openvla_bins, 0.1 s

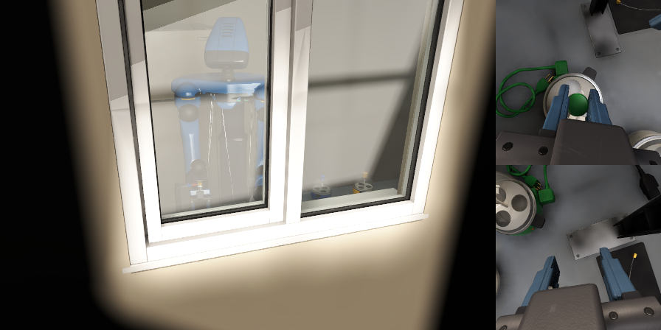R -214 233 1891, 6 100 -3, -99 6 -14, 57. L -67 284 1795, -57 73 38, 12 -38 92, 26. Base. Camera 1094, 0 -92 -39

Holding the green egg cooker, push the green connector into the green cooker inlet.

128 128 128 128 128 128 154 118 130 122 128 115 123 0 128 128 128
